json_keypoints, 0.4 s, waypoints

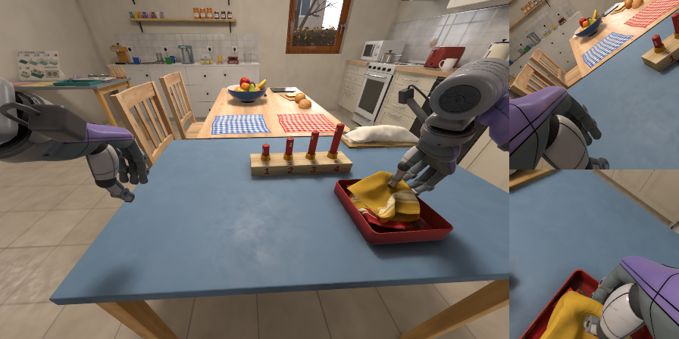R 542 -357 67, 6 38 -92, 14 -92 -37, 3, tips 16 40 123, 21 58 125, 4 59 125, -13 57 122. L 473 189 143, 9 0 -100, -100 -1 -9, 25, tips 15 -27 124, 21 -67 125, 4 -67 125, -12 -67 122. Base. Camera 235 -4 335, 82 -4 -57, -5 -100 0
{"right": {"points": [534.5, -402.3, 177.4, 540.1, -345.9, 71.0, 543.4, -367.2, 62.4], "thumb": [15.7, 40.3, 122.5], "index": [20.8, 57.9, 124.8], "middle": [3.7, 59.3, 125.0], "ring": [-12.8, 56.8, 121.7]}, "left": {"points": [463.0, 189.0, 262.2, 450.8, 188.9, 140.7, 495.9, 189.2, 144.6], "thumb": [14.8, -26.7, 124.1], "index": [20.7, -66.8, 125.1], "middle": [4.1, -67.0, 125.1], "ring": [-12.1, -67.5, 121.5]}, "base": [0.0, 0.0, 0.000]}

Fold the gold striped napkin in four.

{"right": {"points": [534.7, -402.1, 177.6, 537.8, -329.0, 78.0, 546.2, -383.7, 55.9], "thumb": [14.9, 19.2, 124.4], "index": [21.2, 73.2, 125.0], "middle": [3.7, 74.8, 125.3], "ring": [-12.9, 75.3, 121.9]}, "left": {"points": [462.9, 189.2, 262.3, 450.4, 189.1, 140.8, 496.1, 189.4, 144.7], "thumb": [14.7, -26.2, 124.8], "index": [20.7, -67.5, 125.2], "middle": [3.9, -66.8, 125.5], "ring": [-12.1, -67.7, 121.6]}, "base": [-0.1, 0.0, 0.000]}
